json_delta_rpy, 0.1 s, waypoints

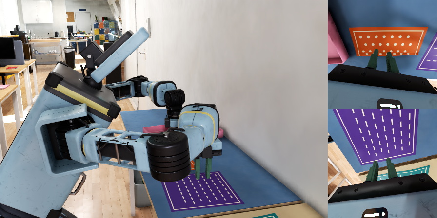R 472 -252 100, 0 0 -100, 100 -6 0, 24. L 480 124 72, 1 2 -100, -18 -98 -2, 24. Base. Camera 129 -1171 589, 22 94 -26, 97 -23 -1

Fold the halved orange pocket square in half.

{"right": {"position": {"x": 1.7, "y": -12.2, "z": 1.9}, "rotation": {"roll": -0.2, "pitch": 0.3, "yaw": -0.3}}, "left": {"position": {"x": 5.7, "y": -9.1, "z": 3.3}, "rotation": {"roll": -1.1, "pitch": 0.9, "yaw": 10.4}}, "base": {"forward": 0.1, "left": 0.9, "turn_left": 0.0}}
